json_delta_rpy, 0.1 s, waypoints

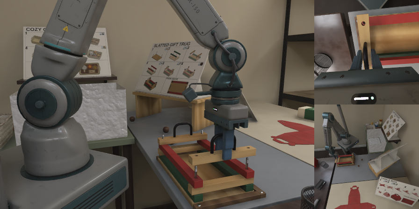R 244 -350 120, 0 0 -100, 69 72 -1, 21. Base. Camera -311 -479 350, 86 47 -20, 48 -88 -2

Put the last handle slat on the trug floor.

{"arm": {"position": {"x": -0.8, "y": -0.1, "z": -10.3}, "grip": 0.00}}
